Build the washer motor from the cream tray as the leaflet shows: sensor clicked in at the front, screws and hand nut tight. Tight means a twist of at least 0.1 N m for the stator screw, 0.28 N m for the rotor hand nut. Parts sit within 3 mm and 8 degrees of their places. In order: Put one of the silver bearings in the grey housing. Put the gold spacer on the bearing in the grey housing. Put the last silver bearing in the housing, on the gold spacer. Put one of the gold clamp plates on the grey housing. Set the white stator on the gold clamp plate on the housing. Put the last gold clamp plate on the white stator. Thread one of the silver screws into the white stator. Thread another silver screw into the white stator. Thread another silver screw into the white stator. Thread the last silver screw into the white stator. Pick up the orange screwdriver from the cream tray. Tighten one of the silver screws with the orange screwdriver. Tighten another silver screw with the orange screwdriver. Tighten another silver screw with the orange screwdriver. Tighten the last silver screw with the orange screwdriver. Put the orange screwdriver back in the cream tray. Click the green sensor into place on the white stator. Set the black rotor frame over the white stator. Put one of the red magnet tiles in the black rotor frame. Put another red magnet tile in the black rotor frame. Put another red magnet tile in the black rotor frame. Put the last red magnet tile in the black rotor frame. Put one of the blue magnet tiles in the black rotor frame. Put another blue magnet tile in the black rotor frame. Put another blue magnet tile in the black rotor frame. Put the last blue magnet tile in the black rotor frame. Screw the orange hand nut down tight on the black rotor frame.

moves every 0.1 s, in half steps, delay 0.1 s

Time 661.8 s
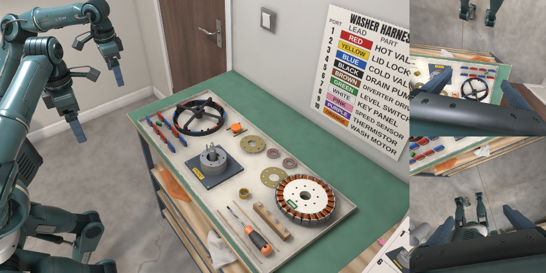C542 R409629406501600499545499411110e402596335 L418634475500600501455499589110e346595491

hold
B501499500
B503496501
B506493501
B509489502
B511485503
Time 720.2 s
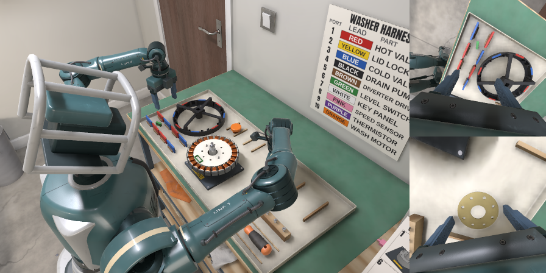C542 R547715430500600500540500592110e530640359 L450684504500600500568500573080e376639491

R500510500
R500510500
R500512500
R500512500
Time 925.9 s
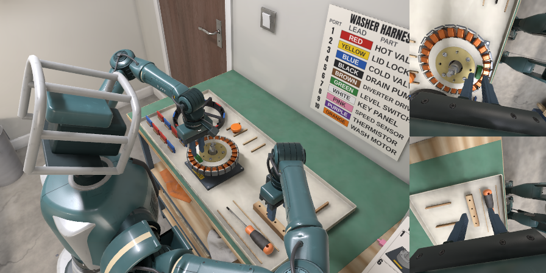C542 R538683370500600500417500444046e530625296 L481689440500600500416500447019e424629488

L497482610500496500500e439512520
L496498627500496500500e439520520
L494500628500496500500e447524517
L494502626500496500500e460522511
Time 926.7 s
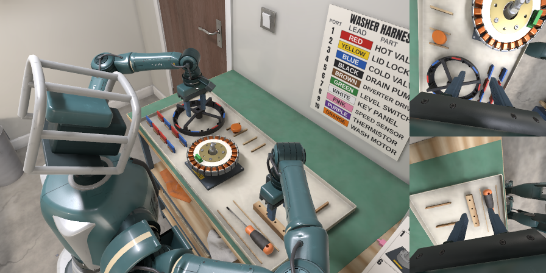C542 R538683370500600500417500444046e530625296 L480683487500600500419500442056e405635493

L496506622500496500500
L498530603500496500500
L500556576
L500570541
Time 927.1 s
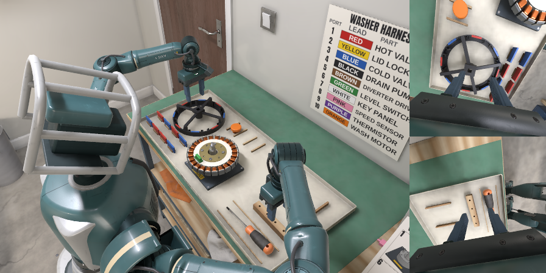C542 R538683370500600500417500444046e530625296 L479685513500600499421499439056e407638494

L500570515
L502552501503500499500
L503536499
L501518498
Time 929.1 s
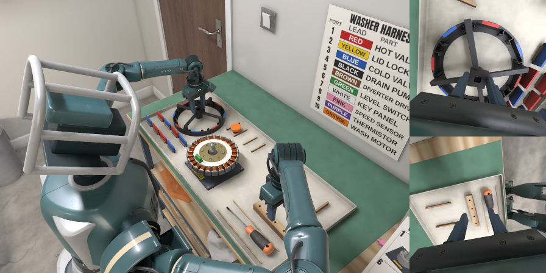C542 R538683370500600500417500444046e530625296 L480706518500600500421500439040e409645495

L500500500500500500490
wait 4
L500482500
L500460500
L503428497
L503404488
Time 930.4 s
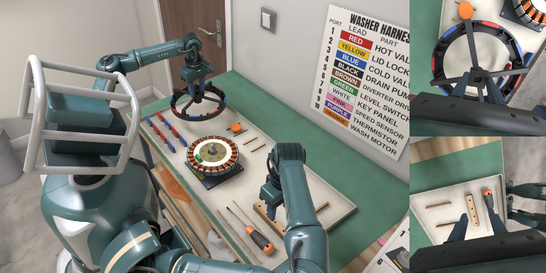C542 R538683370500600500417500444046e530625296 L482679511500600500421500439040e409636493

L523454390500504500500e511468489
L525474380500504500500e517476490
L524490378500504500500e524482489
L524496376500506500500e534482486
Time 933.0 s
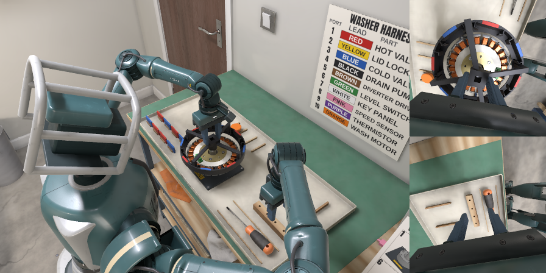C542 R538683370500600500417500444046e530625296 L494685446499600500416499446040e430629485

L500508500
L500508500
L500508500e497498501
L500508500e497498501
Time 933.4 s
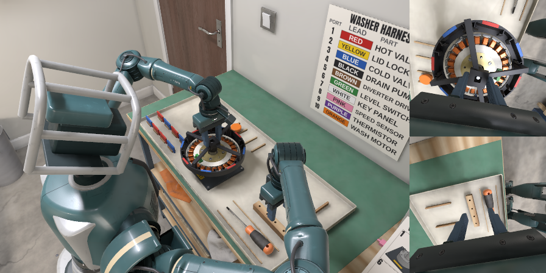C542 R538683370500600500417500444046e530625296 L494687446499600500416499446040e430630485

L500508500e500500500
L500510500e499502502
L500510500
L500510500
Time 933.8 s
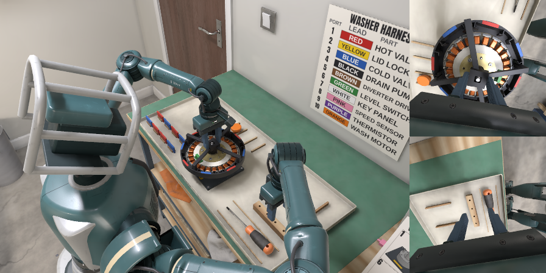C542 R538683370500600500417500444046e530625296 L494690446499600500416499446040e430630486

L502508501
L502508501
L502508501
L502508501
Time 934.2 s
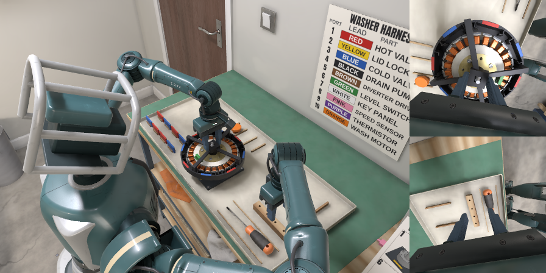C542 R538683370500600500417500444046e530625296 L494692446499600500416499446040e431631486

L500506500
hold
L502498501
hold
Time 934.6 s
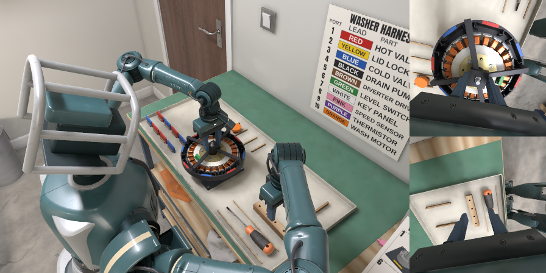C542 R538683370500600500417500444046e530625296 L494692446500600500416500446040e431631486

hold
hold
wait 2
L502500501501500498511
hold
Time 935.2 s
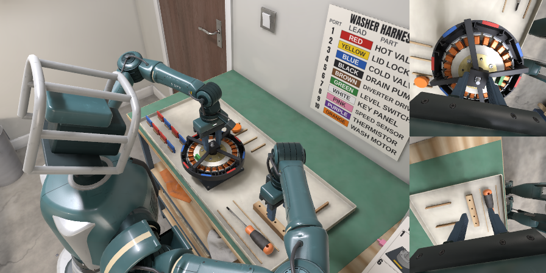C542 R538683370500600500417500444046e530625296 L494692446499600500416499446040e431631486

hold
hold
L498500499
hold
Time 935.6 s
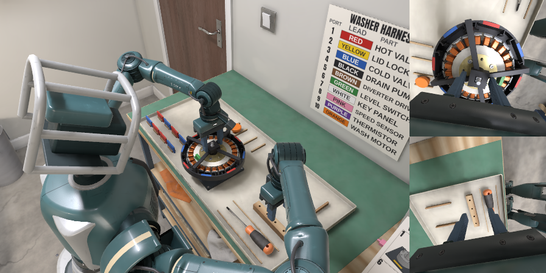C542 R538683370500600500417500444046e530625296 L494692446500600500416500446051e431631486

hold
hold
L498482504
L492464509500500500475
L470460535
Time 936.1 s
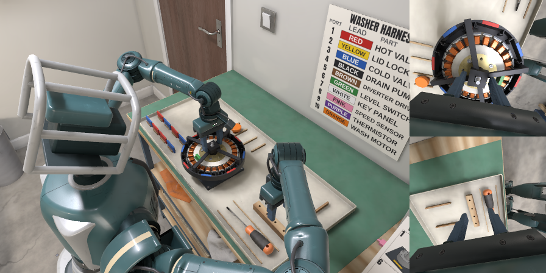C542 R538683370500600500417500444046e530625296 L494691446500600500416500446051e430631486

L447472564
L429484585
L421496595497500501500e392520528
L417500599
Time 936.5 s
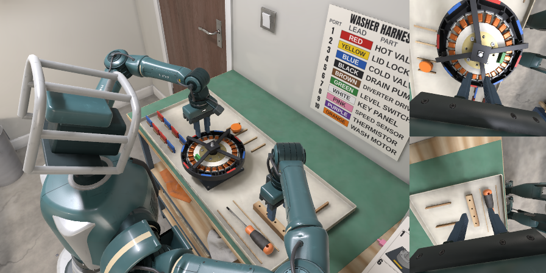C542 R538683370500600500417500444046e530625296 L484685458500600500416500446026e416631491

L416502601
L417508599
L420520596
L430548583
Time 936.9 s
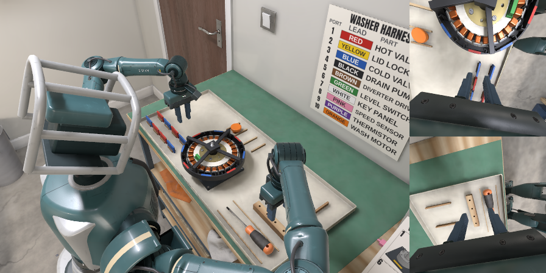C542 R538683370500600500417500444046e530625296 L467685479500600499416500446026e393638494

L446572566
L468580539e463524495
L484574517
L495556507
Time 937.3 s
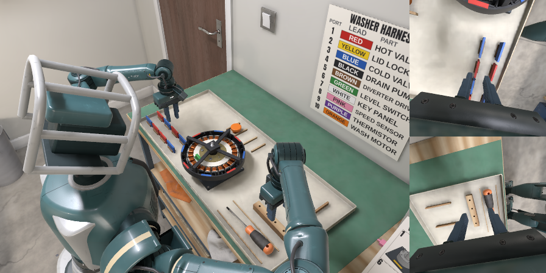C542 R538683370500600500417500444046e530625296 L455698493500600499416499446026e380646493

L499538502
L500518500
hold
hold
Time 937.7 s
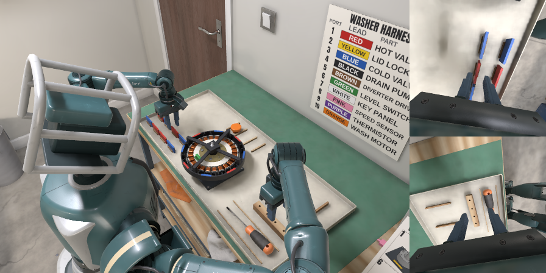C542 R538683370500600500417500444046e530625296 L454707494500600499416499446026e379648493

L504512502503500499500
L505526504503498499500
L501530503
L499524502
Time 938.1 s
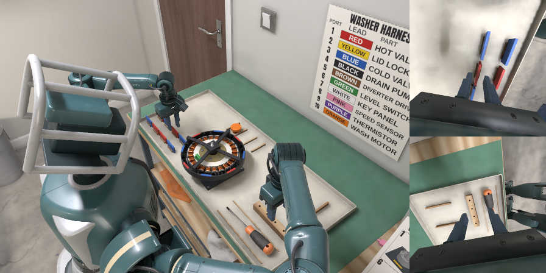C542 R538683370500600500417500444046e530625296 L455709494500600500416500446026e380648493

L500514500
hold
hold
L500500500500500500474
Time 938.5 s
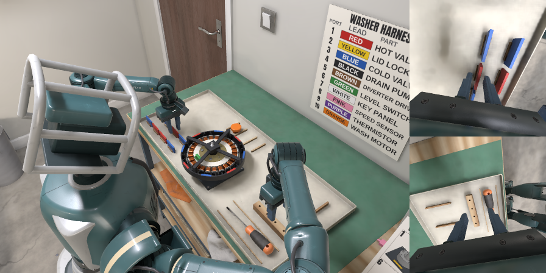C542 R538683370500600500417500444046e530625296 L455713494500600500416500445026e380649493

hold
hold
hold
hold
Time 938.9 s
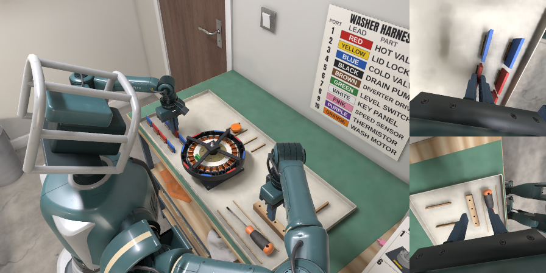C542 R538683370500600500417500444046e530625296 L455713494500600500416500445006e380649493

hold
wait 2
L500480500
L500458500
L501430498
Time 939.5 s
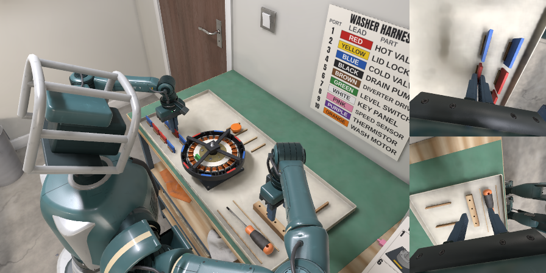C542 R538683370500600500417500444046e530625296 L455711494500600500416500445005e380649493

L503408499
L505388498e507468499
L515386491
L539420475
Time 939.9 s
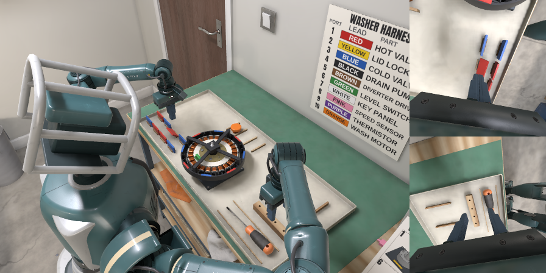C542 R538683370500600500417500444046e530625296 L455693494501600500416501445000e380645493

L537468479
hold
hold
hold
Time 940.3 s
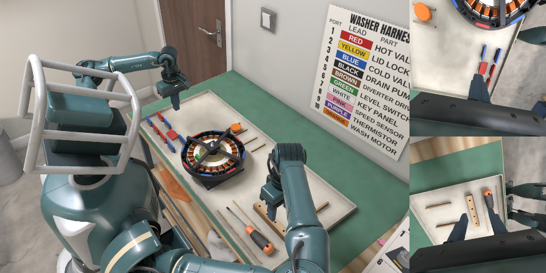C542 R538683370500600500417500444046e530625296 L461682491500600501416500445000e387640493

hold
L498506499498488499540
L494514498495474496540
L488526497491456492540
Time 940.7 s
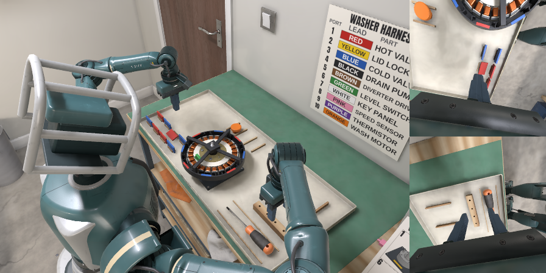C542 R538683370500600500417500444046e530625296 L461683491500600500418500443000e386640493

L486536498488438486540
L483544499488422482540
L481550498490408478540
L480554500492404477534
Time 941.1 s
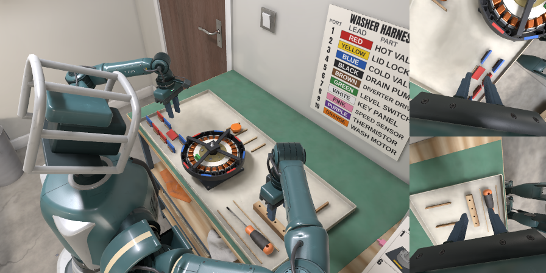C542 R538683370500600500417500444046e530625296 L458690490511599495450501414034e377646492

L480552502495404476500
L481548505501412477500
L481540505504424480500
L482534506504438484500
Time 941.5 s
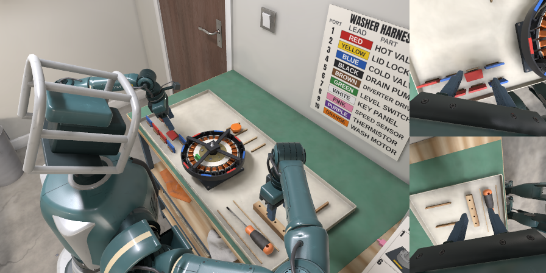C542 R538683370500600500417500444046e530625296 L454701491529595505516501401068e363653486

L487526505505450487500
L492518503504464491500
L495512502502476494500
hold
